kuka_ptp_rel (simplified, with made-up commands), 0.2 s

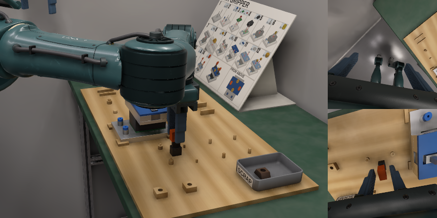R joints 94 85 -101 115 -92 84 -115, 366 -402 63, 1 0 -100, 57 82 0, 34. L joints 116 35 -98 87 -70 98 -128, 489 169 255, 0 0 -100, 0 -100 0, 110. Torso joints 328. Base. Camera -336 -853 484, 75 52 -40, 57 -82 1

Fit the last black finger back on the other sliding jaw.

R: PTP_REL {A1 -2.63, A2 -0.46, A3 -1.32, A4 -0.56, A5 -1.83, A6 -3.51, A7 0.17}
L: PTP_REL {A1 0.02, A2 0.04, A3 0.01, A4 0.06, A5 0.00, A6 -0.01, A7 0.03}
